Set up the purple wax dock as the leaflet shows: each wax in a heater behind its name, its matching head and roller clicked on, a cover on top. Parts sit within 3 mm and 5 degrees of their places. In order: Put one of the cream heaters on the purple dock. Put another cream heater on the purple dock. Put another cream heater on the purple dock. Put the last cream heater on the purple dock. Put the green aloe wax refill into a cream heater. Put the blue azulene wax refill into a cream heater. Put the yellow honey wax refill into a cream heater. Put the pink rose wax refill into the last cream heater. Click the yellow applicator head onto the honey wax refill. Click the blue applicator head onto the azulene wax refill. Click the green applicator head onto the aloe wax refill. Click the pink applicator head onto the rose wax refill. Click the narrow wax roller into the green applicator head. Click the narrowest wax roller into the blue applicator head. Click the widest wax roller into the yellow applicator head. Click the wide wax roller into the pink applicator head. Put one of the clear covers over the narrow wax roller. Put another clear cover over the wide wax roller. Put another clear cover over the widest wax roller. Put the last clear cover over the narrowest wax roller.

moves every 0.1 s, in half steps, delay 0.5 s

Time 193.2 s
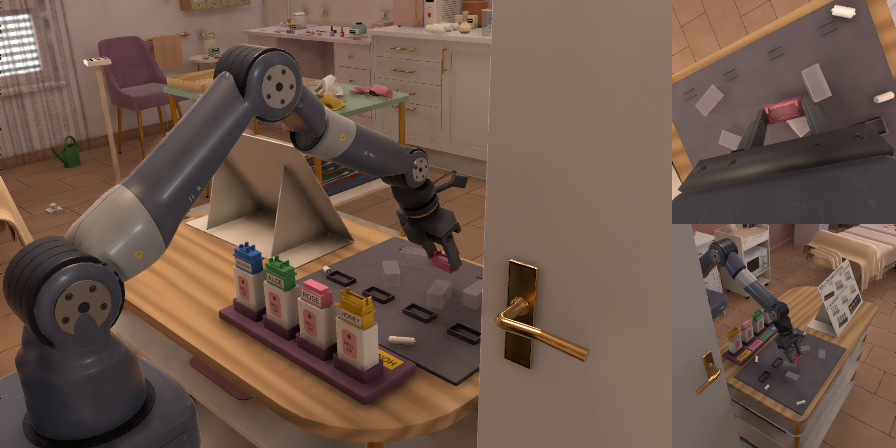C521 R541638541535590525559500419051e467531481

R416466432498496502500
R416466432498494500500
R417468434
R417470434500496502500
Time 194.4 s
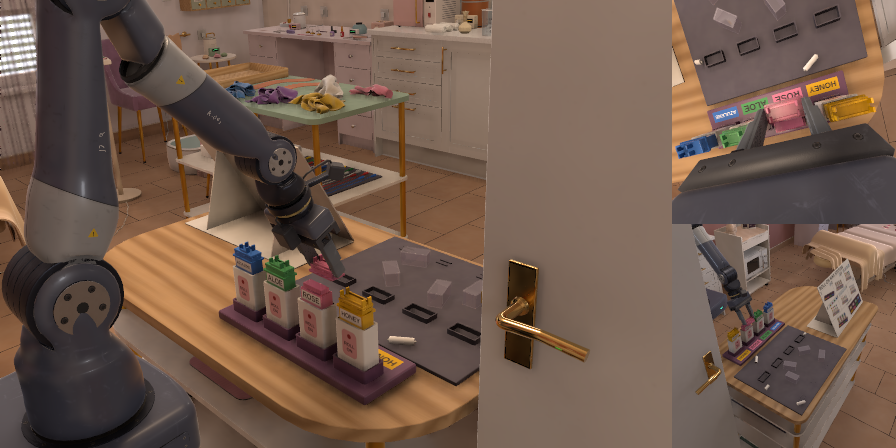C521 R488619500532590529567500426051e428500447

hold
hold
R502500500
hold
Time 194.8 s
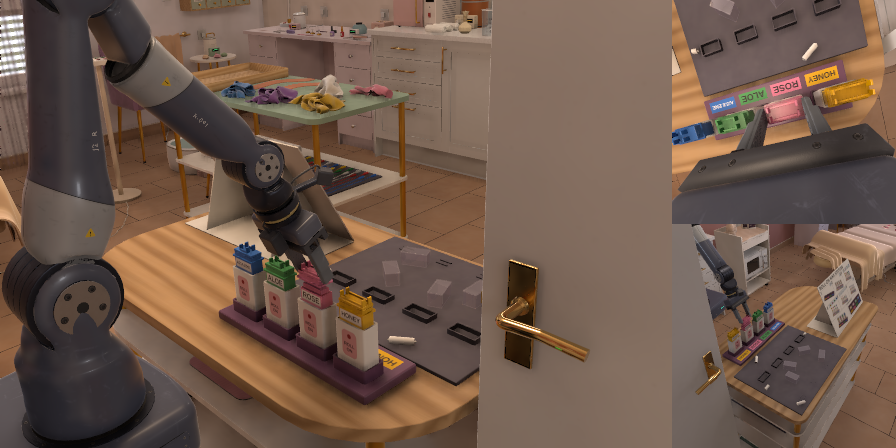C521 R486619498531591528567500426051e428499447

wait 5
R500506498
R500512498
R500514500
R500512500500502500511
R500506500
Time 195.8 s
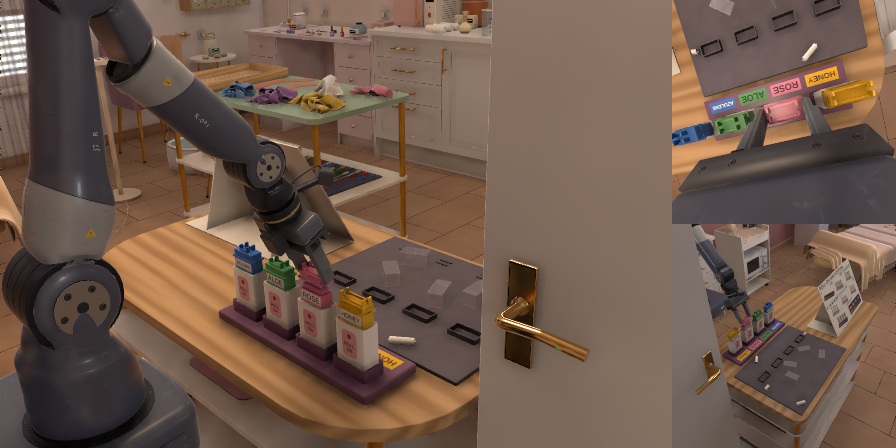C521 R486619498531591528567500426051e428500447

hold
hold
hold
R500500498491500509500
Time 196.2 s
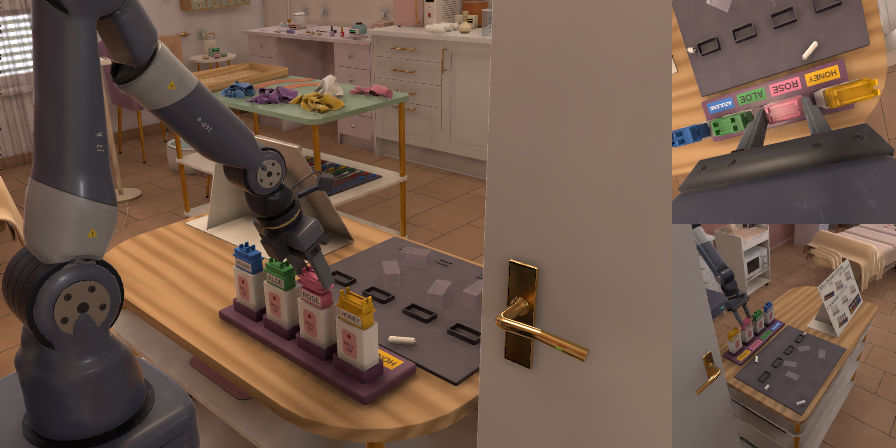C521 R486622498531591528567500426056e430500449

R500498498481500521500
R500498498476500526500
R500498498476500528500
R500500498479500524500
R500502498484500517500
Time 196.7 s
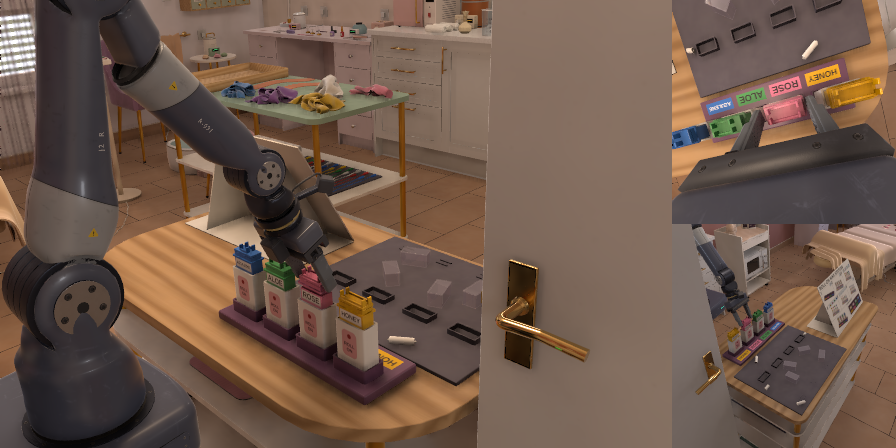C521 R486622498530591527567500426062e431500450

R498502498486498514500
R500500498486500514500
R500500500491500509500
hold
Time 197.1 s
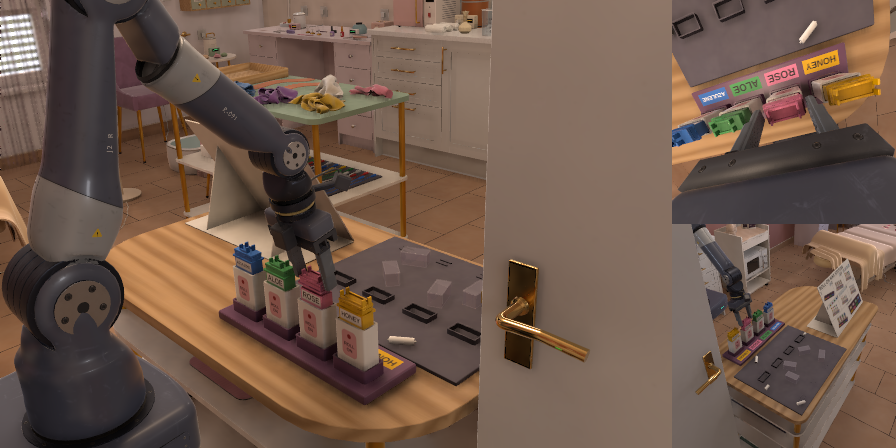C521 R486622498512599511567500426062e436503454

hold
hold
R500500498500500500489
hold
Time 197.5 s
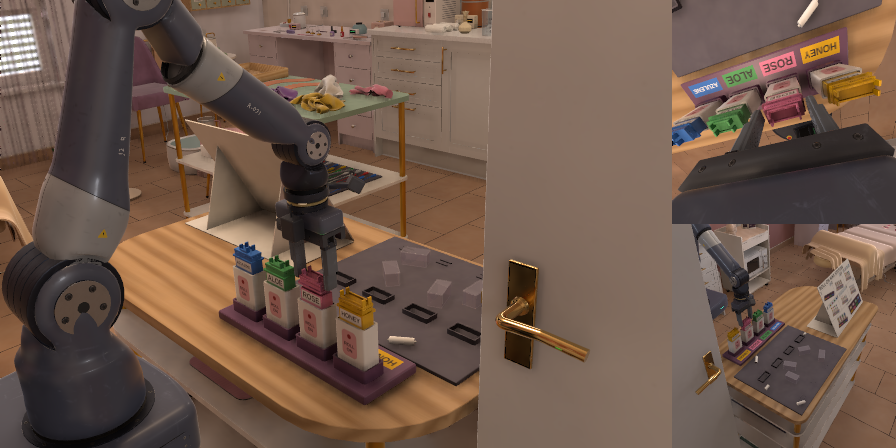C521 R486623498501600500567500426062e440505458

hold
hold
R500502500
R500506500
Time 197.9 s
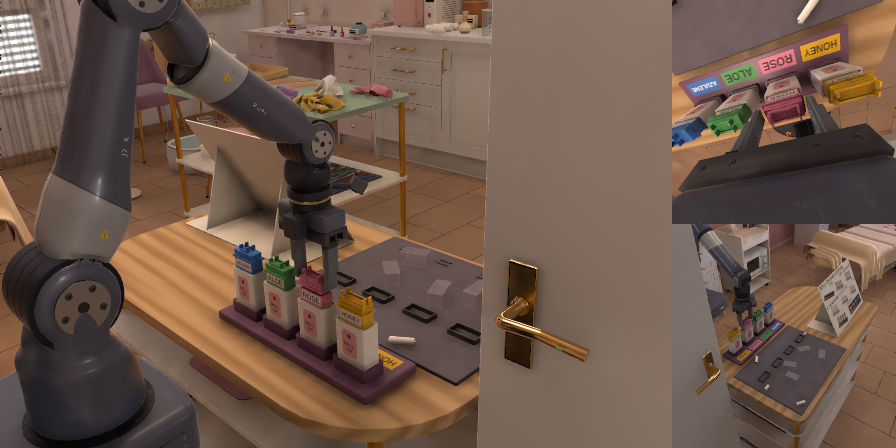C521 R486623498500600500567500426057e440505458

R500506500502500500490
R500504498502500500490
R498504498500500500490
hold
R500508500
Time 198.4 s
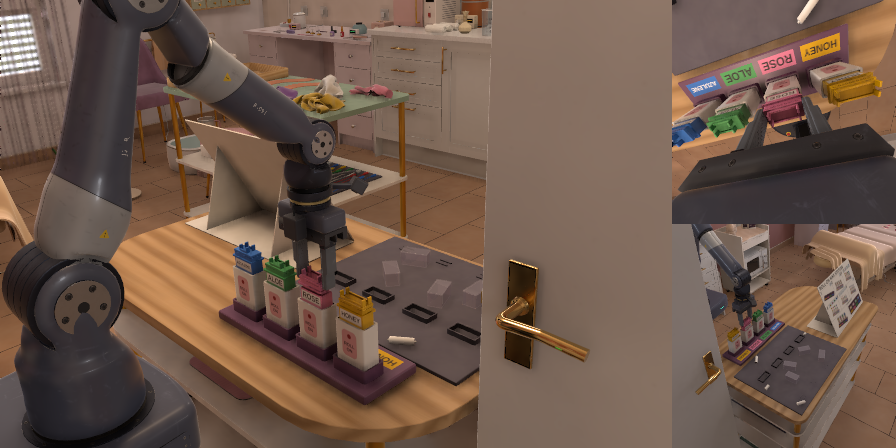C521 R486623498500600500567500426052e440505458

R500518498
R498526498
R498532498
R500530500
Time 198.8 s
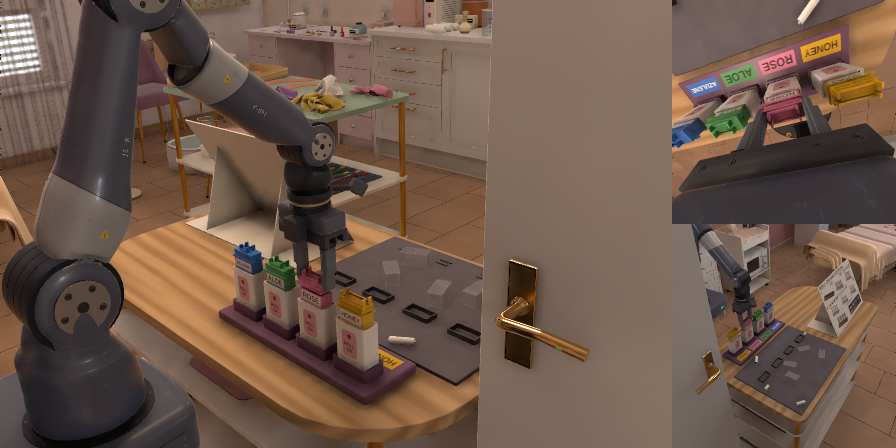C521 R486623498500600500567500426051e440505458

R500530500
R498522498
R498510498
R498504498
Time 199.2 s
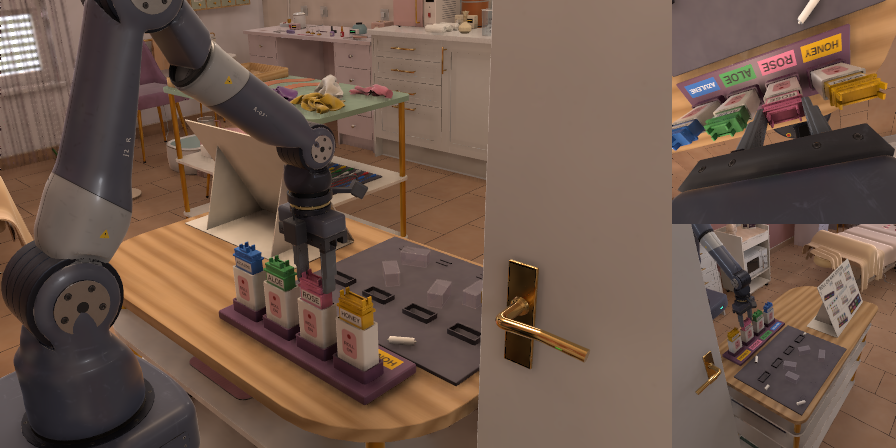C521 R486625498500600500567500426052e442505459

hold
hold
R500504498500500500513
hold
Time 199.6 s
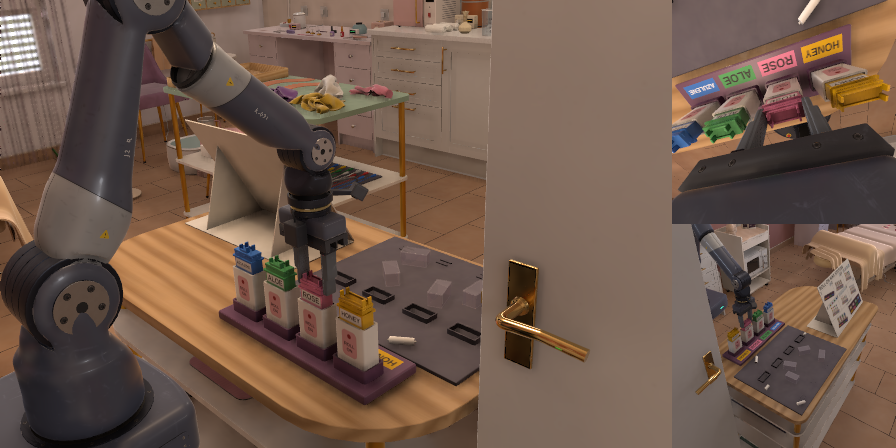C521 R486625498501600500567500426051e442506459

hold
hold
R500498498
R500478498
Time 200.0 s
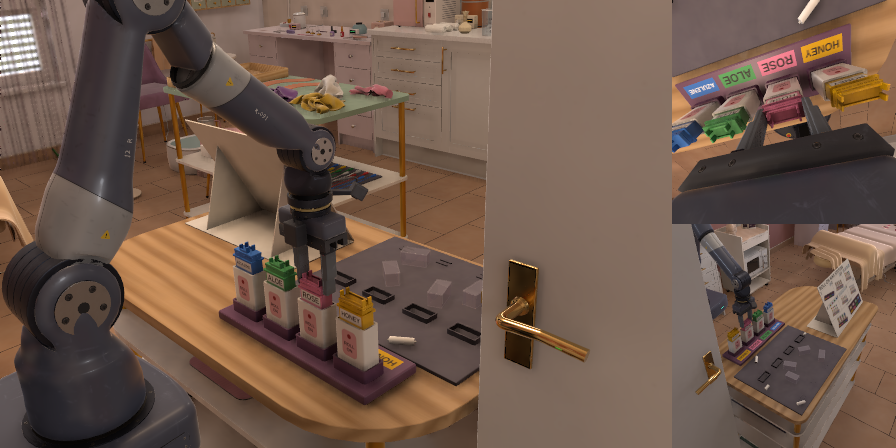C521 R486625498501600500567500426052e441505459

R502454500500498500462
R516436501500490500500
R535434503500480500500
R551468504500472500500
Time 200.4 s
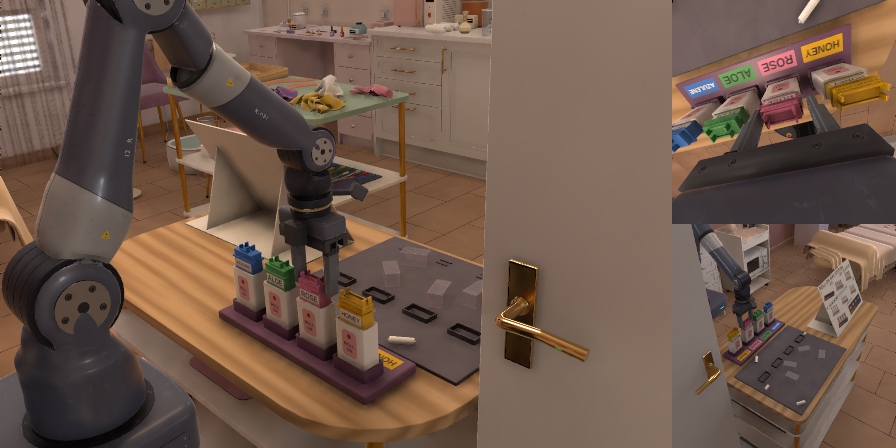C521 R486625498500600500567500426064e441505459

R562506506500466500500
R564530506498464500500
R564534506500464500500
R562534506500464500500
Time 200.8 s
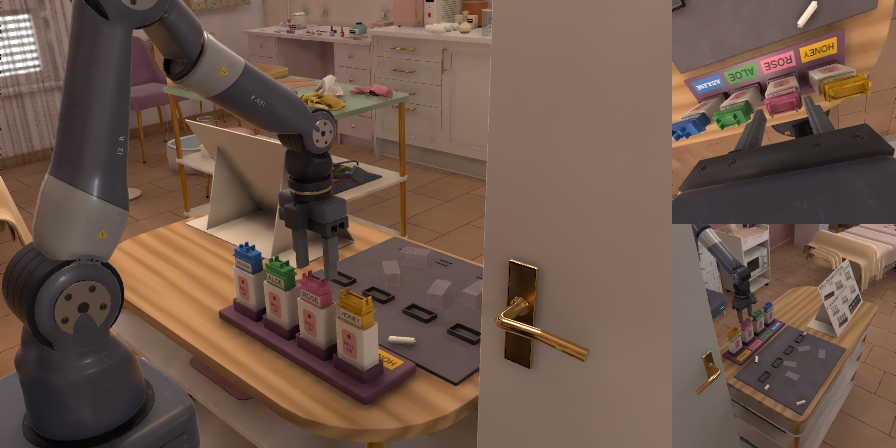C521 R489615499500600500571500430047e438503455

R564534506500464498500
R564534506500464498500
R562534506502464500500
R562534506502464500500
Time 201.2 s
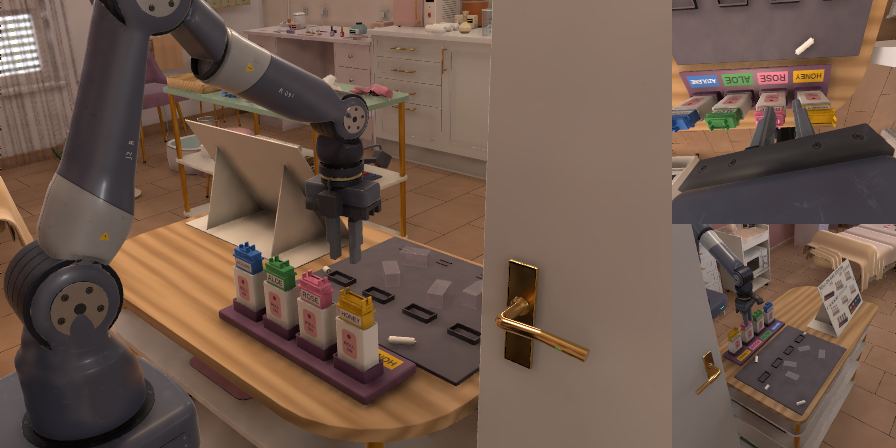C521 R502616500500600500587500450026e448508460

R564534506500464498500
R564534506500464498500
R564534506500462498500
R562532506500464498500
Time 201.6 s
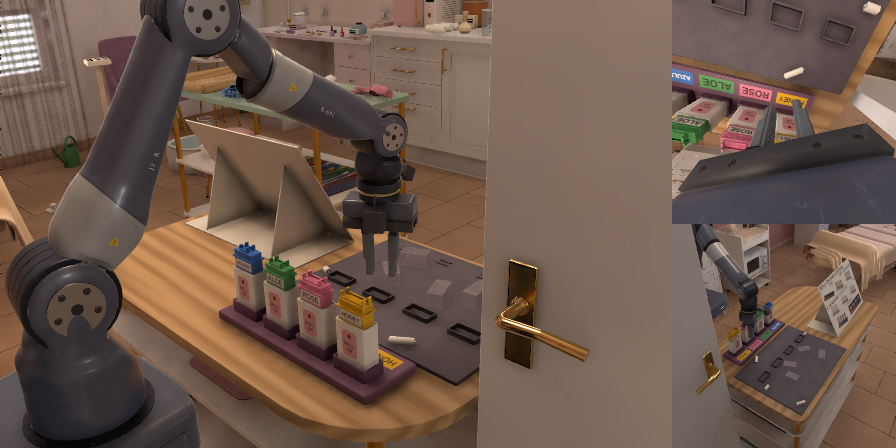C521 R516624502500600500597500476026e460516465

R562532506502464500500
R564534506502464500500
R564534506500464498500
R562532506500464498500
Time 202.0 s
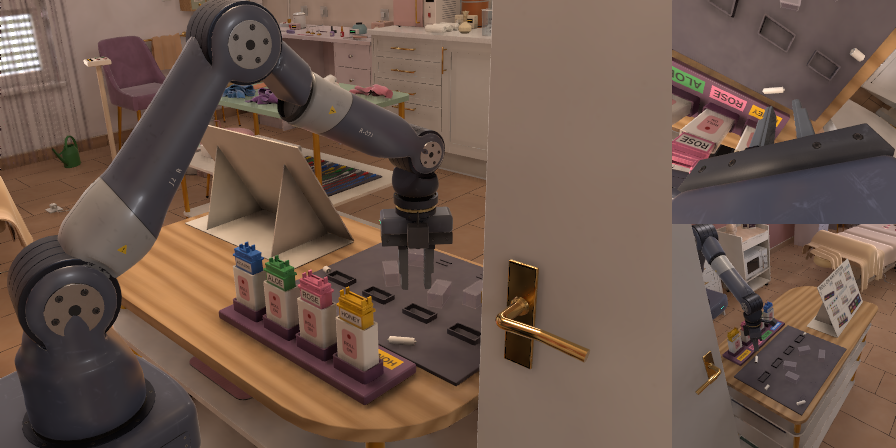C521 R530632504500600500600500505026e471527468

R560532507502464500500
R562532506502464500500
R559532505500466498500
R547526505500472498500
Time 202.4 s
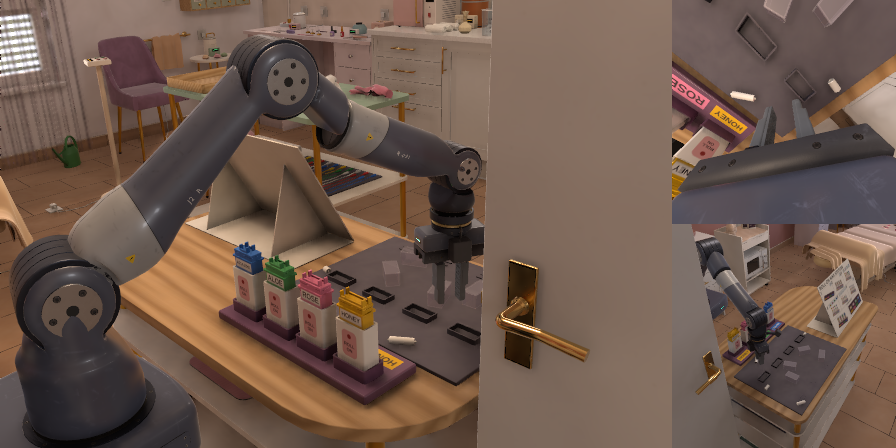C521 R545640505499600500595501532026e482540471

R533518503500480498500
R516508501
hold
R500498500502500500500
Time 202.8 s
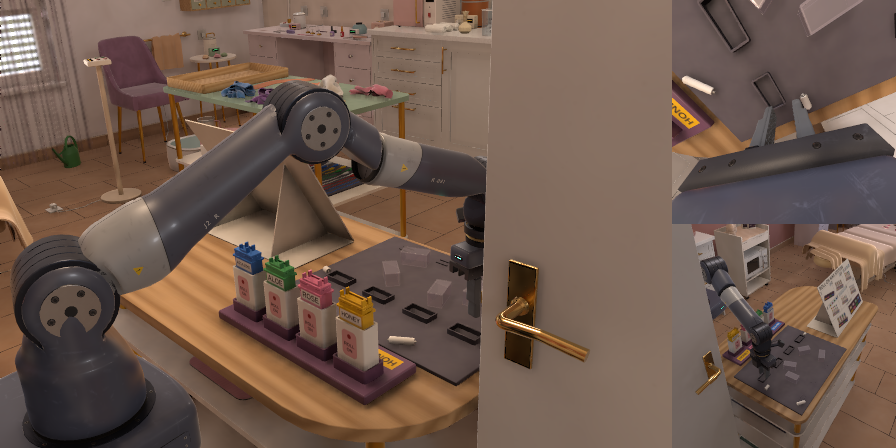C521 R559647507499600500582501557026e490557472

hold
hold
hold
R498498498
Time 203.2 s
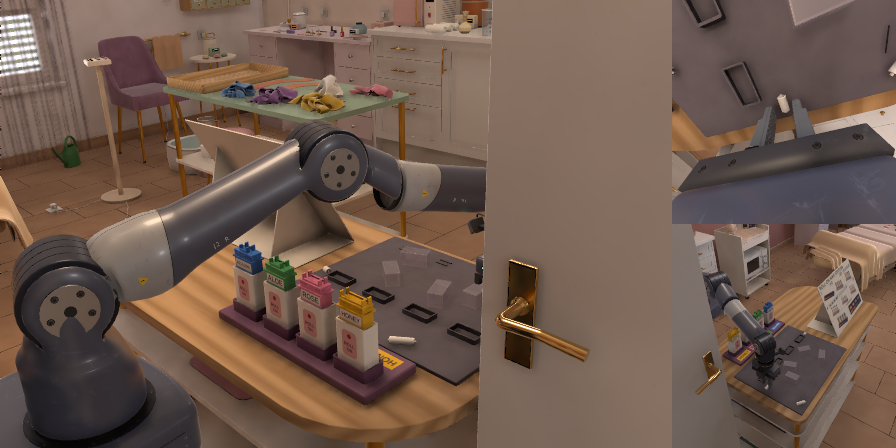C521 R565651507500600500574500567026e493564473

R498504498
R498514498
R498522498
R498522498
R498516498
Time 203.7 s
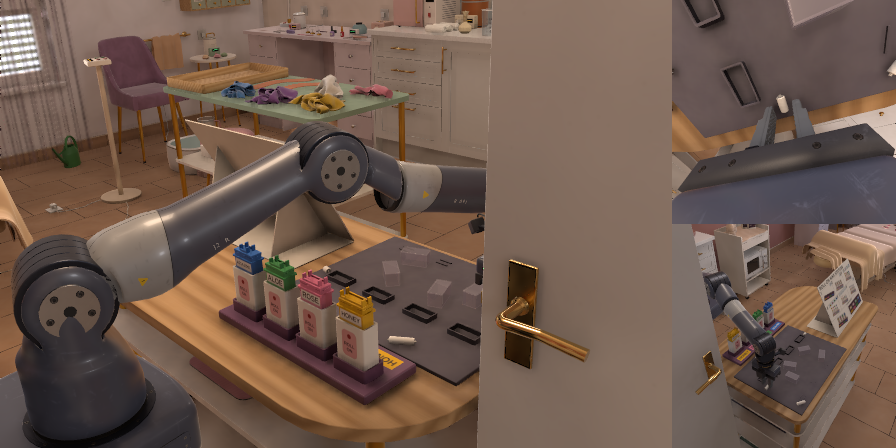C521 R565651508500600500574500567026e493564472

hold
R500500500
R500498500500502500474
hold
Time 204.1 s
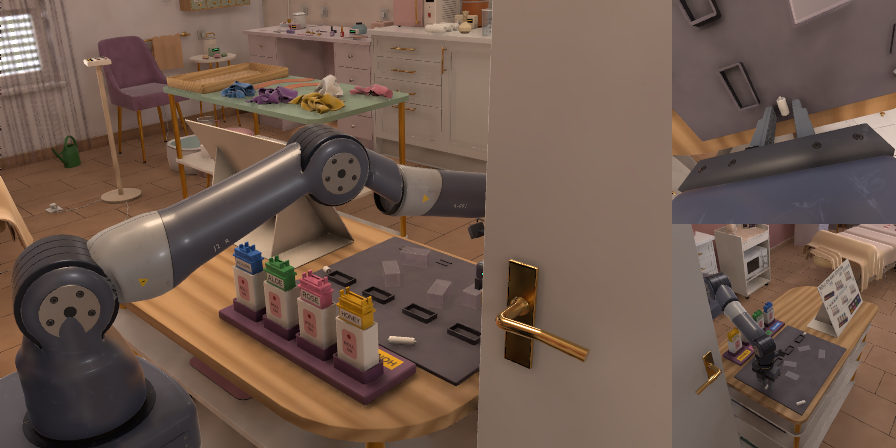C521 R565655507500600500574500567026e493566473

hold
hold
R496494499
R488478500
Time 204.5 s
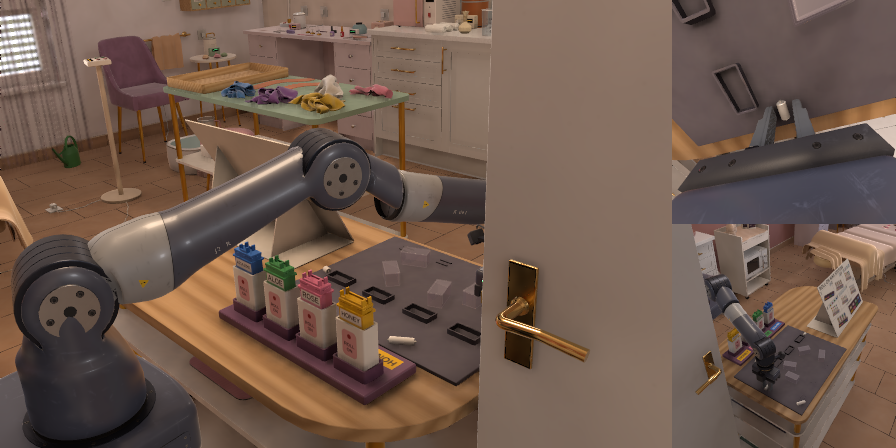C521 R565656507500600500574500567026e493567473

R476462502
R446454503
R416454505500498500500
R402454507
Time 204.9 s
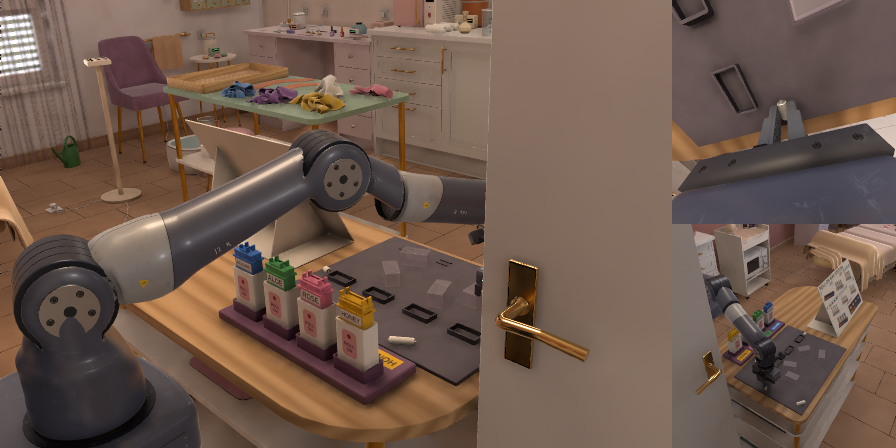C521 R565656507500600500575500566012e493567473

R398454506
R400454506
R402456505
R400454508
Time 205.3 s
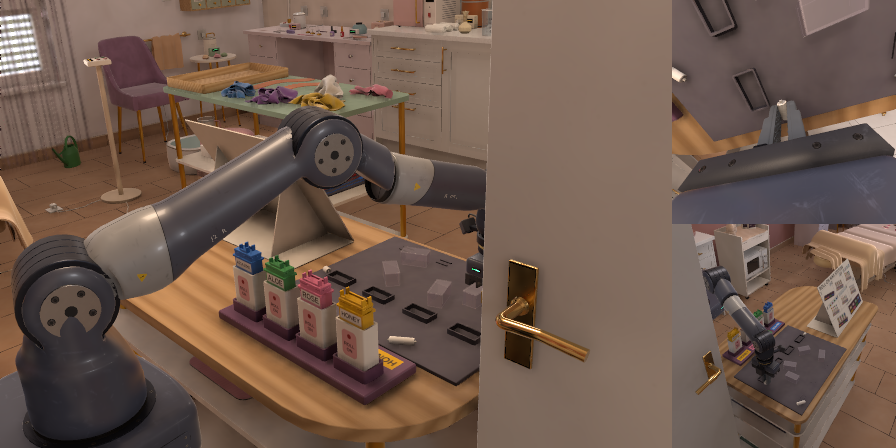C521 R556648508500600501575500566012e487549473

R402454507
R402454505
R404456505
R402456505
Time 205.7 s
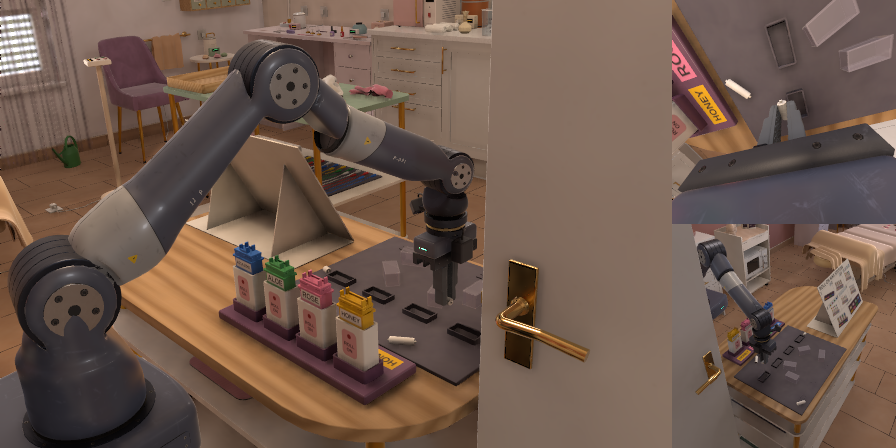C521 R534639510500600501574499567012e472530472

R402456505
R402456507
R402458507
R400466508500498502500
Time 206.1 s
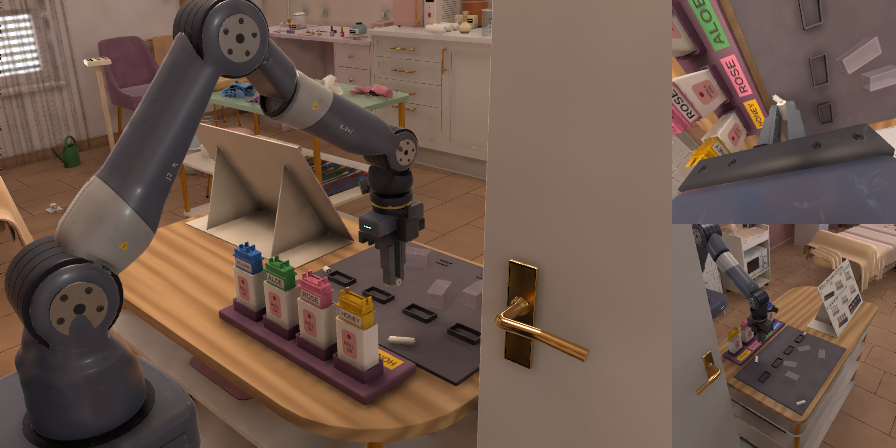C521 R513629512501600501574499567012e457517469

R404478507
R422494504
R446504503
R474506502
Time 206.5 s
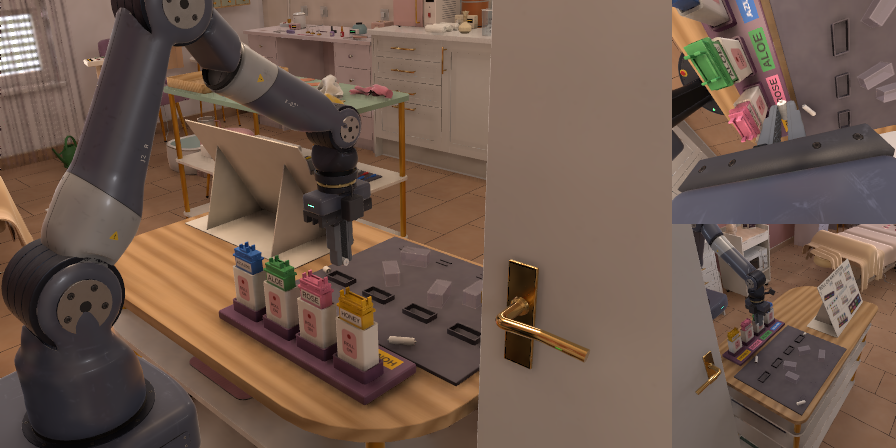C521 R491619513501600500574499567012e442507464

hold
hold
R500498498
hold
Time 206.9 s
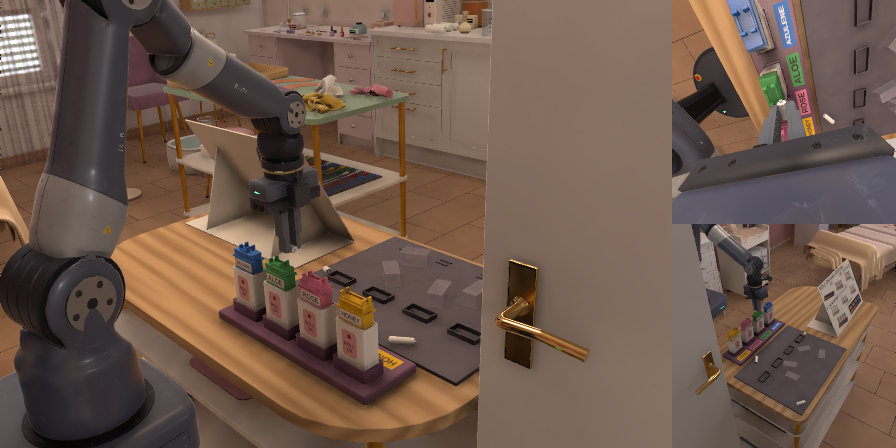C521 R472616515500600500574499568012e433503461

hold
hold
hold
R500508500
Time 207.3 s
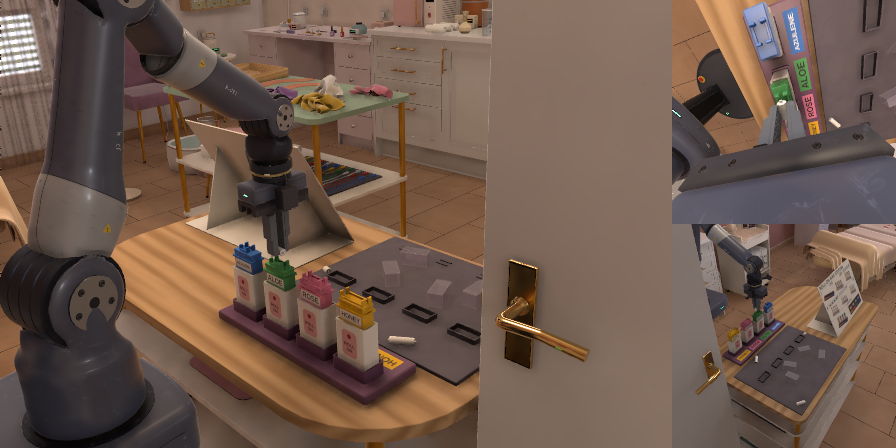C521 R470616515500600501574500567012e432503461

R500518500
R500522498
R500520498
R500512498
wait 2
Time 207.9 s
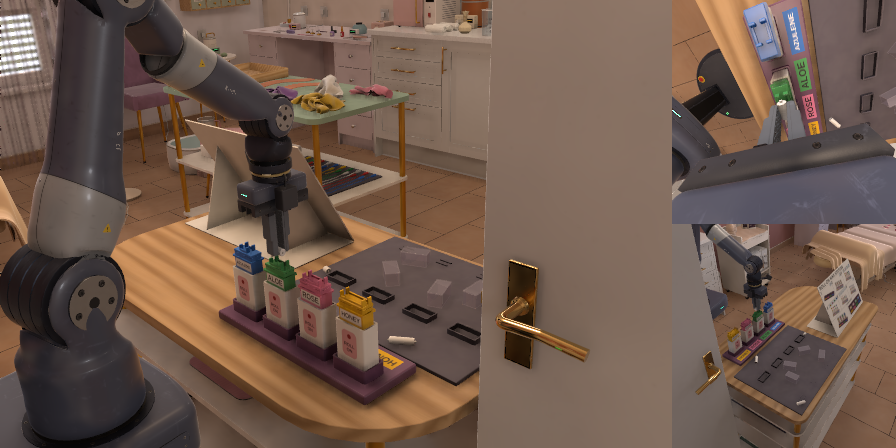C521 R470618515500600500574500567012e433504462

hold
R500500498500500500510
R502500498500500500507
hold
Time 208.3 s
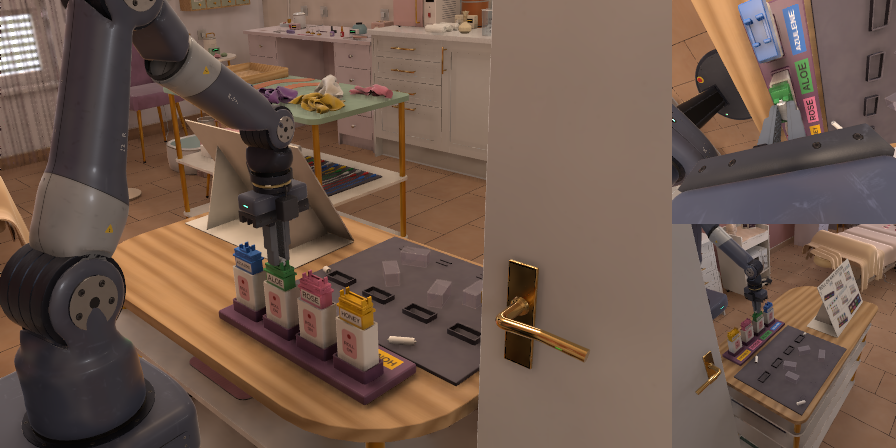C521 R470621515500600501574500567012e434505464

R500498500
R500492500
R500480498
R500476498
hold
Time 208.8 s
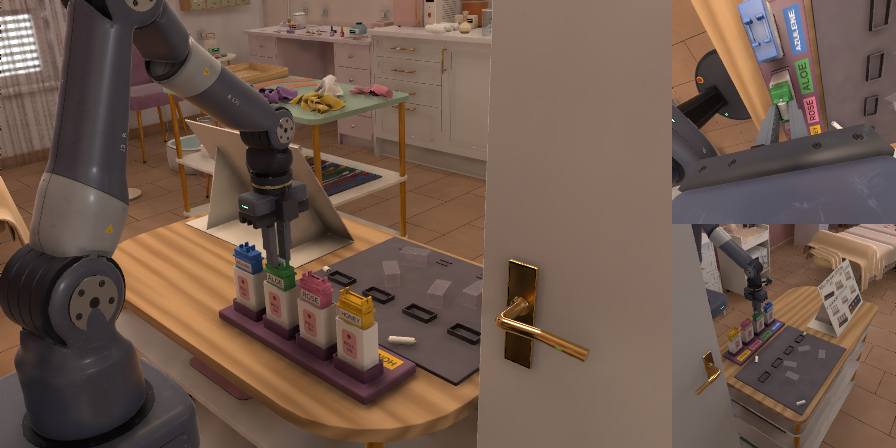C521 R470621515500600500574500567019e434505464

hold
R500500498500500500481
hold
hold
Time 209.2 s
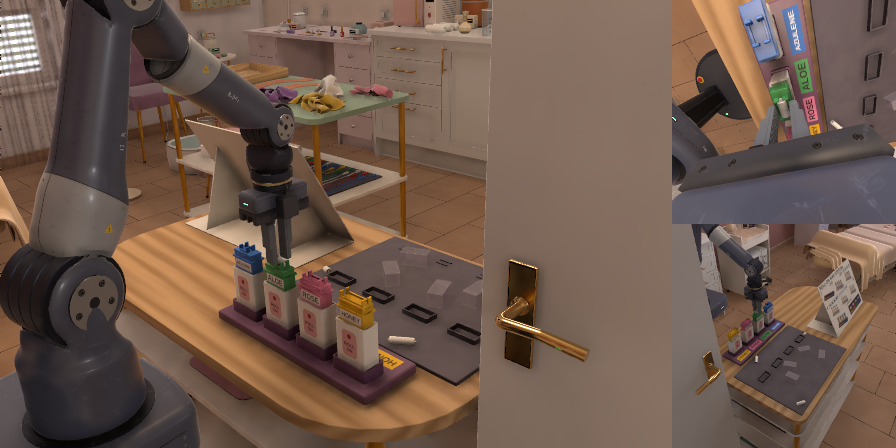C521 R470619515500600501574500568019e433504462

hold
hold
R500510498
R500520498
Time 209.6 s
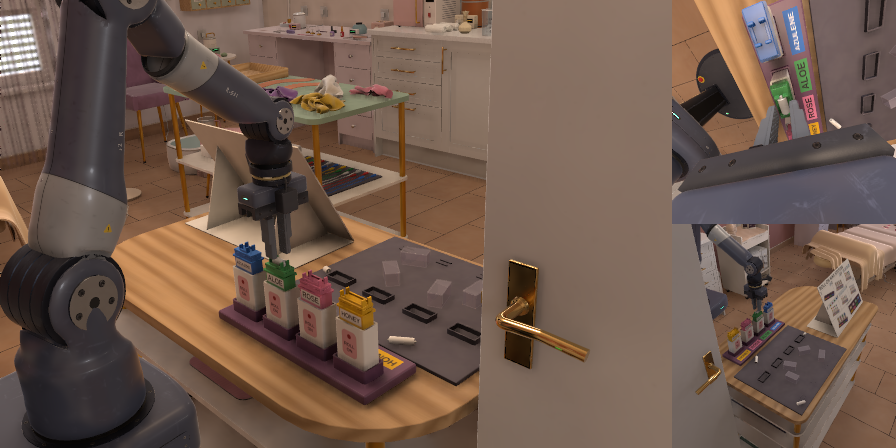C521 R470618515500600500574500567012e433504462

R500522500
R500524498
R500526498498500500500
hold
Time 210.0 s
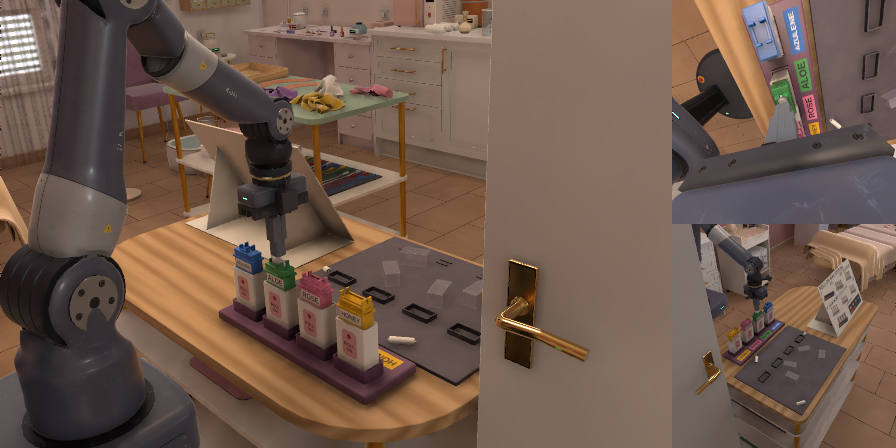C521 R470618515500600501574500567000e433504462

hold
R500502498
R501484504498502502526
R512476539500506500500
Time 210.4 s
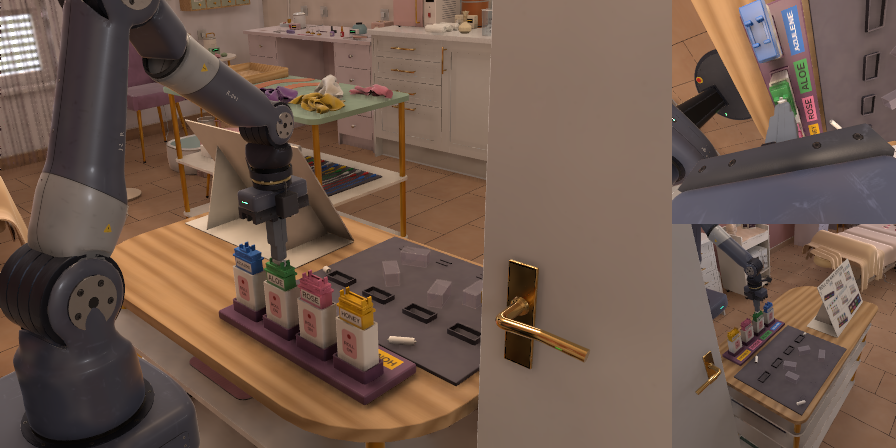C521 R470619515500600501574499567000e434504463

R522484575502510500500
R526514589500510500500
R528538589500510500500
R527552583500510500500
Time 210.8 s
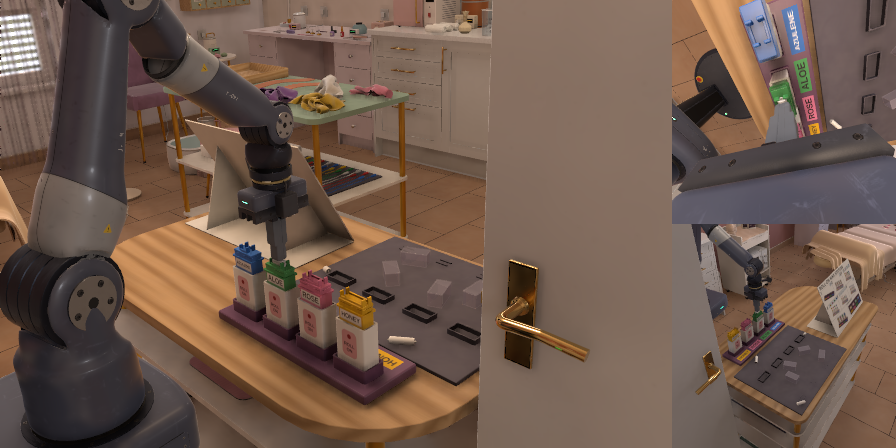C521 R470619515500600500574500567000e433504463

R525556581502510500500
R525558579502510500500
R525558579502510500500
R525560581502510500500
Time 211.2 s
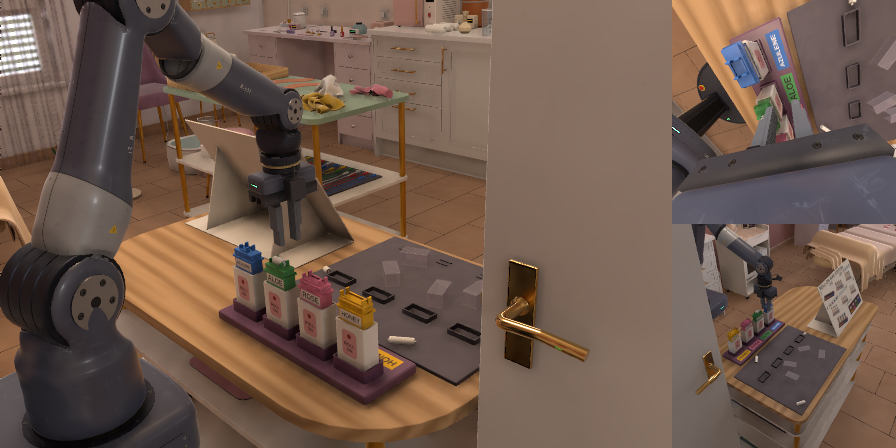C521 R475619531500600500578500562026e439511476

R525558581502510500500
R525556579502510500500
R524552573502510498500
R520544560502508498500
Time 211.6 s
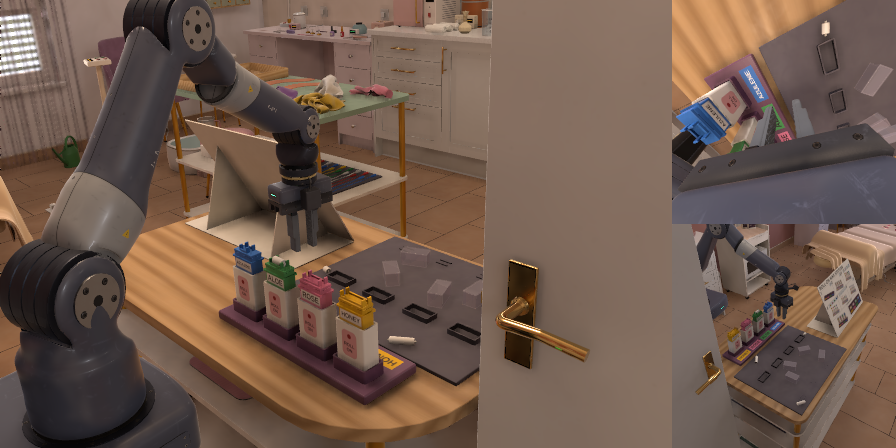C521 R481632549500600499583501556026e447526492

R512532541502506500500
R507516519
hold
hold
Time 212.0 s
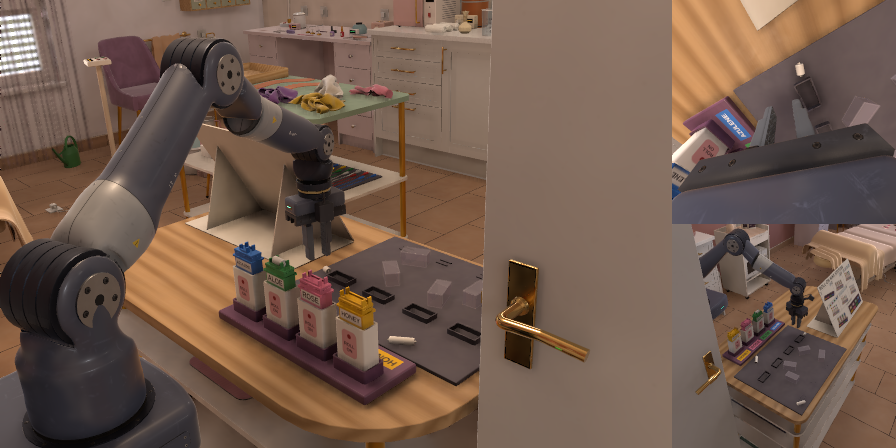C521 R486645567500600500587501549026e452545505

R500498498
hold
R500504500
R500514500
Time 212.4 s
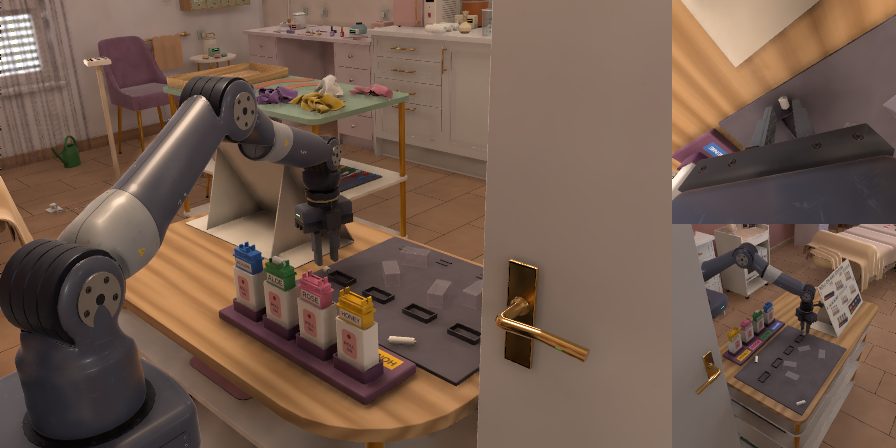C521 R488651575500600500589500546026e453552508

R500520498
R500520498
R500516498
hold
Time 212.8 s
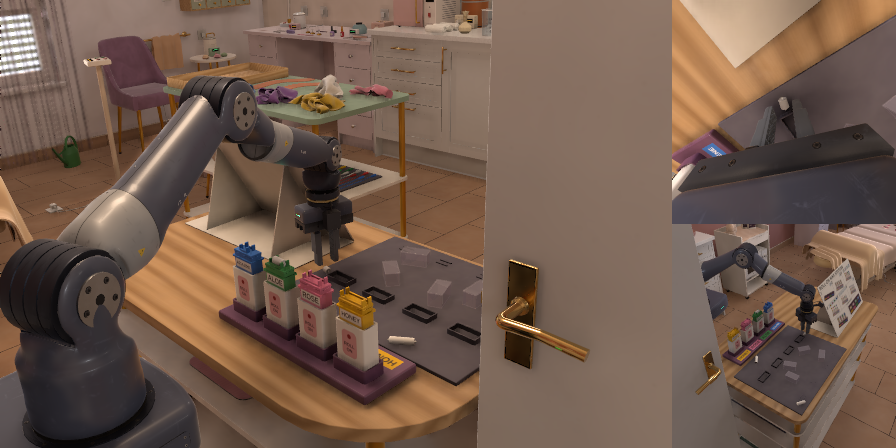C521 R488651575500600500589500546026e453553508

hold
R500498498500500500474
R500498498
hold
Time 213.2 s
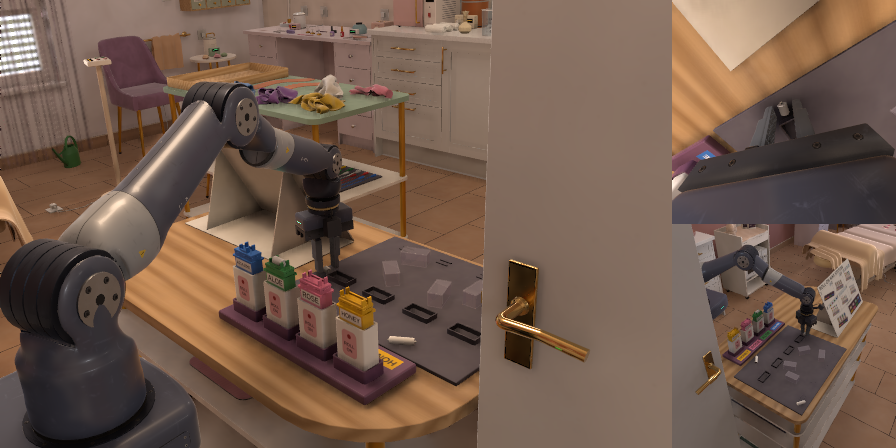C521 R488656575500600500589500546026e454555509

hold
R499494496
R497474494
R492450487
